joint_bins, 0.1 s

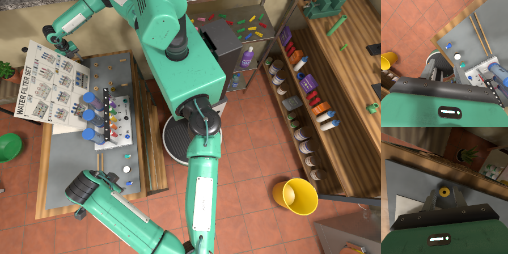R joints 64 76 -77 84 -96 77 -96, 539 -604 931, -1 -1 -100, -97 -25 1, 43. L joints 93 63 -82 124 -83 98 89, 464 281 1129, -1 0 -100, 46 -89 0, 50. Torso joints 713. Base. Camera 190 402 1836, -12 -29 -95, -90 43 -1

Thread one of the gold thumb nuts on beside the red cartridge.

128 128 128 128 128 128 128 24 128 128 128 128 128 128 128 115 128 128 128 128
